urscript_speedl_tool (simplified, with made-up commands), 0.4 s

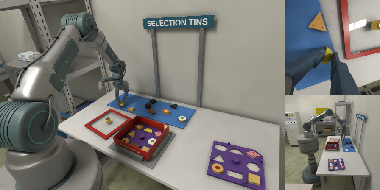R -216 573 968, -13 99 -5, -92 -14 -37, 23. Base. Camera 611, -5 48 88, 99 11 0

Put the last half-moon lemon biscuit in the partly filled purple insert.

speedl(in_tool([0.142, -0.079, -0.048, -0.02, -0.08, 0.57]), a=5)
rq_move(201)
set_base([0.000, 0.000, 0.000])
